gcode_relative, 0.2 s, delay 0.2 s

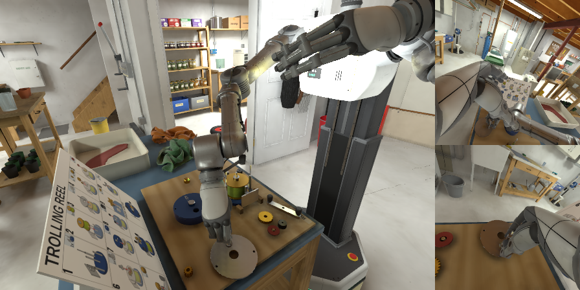R 673 218 53, -16 7 -98, 50 87 -2, 0, tips 18 40 122, 19 60 124, 7 47 74, -11 43 66. L 538 256 468, 34 -78 -52, -94 -34 -11, 104, tips 9 10 133, 25 -112 135, 6 -113 135, -11 -113 131. Base. Camera 852 558 498, -39 -82 -43, -89 44 -4

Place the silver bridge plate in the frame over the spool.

T1 G91 G1 X-0.2 Y0.7 Z2.0
T1 M100 (middle) 0.0 0.0 -1.8
T1 M100 (ring) 0.0 0.8 -2.8
T2 G91 G1 X0.1 Y-0.3 Z0.0
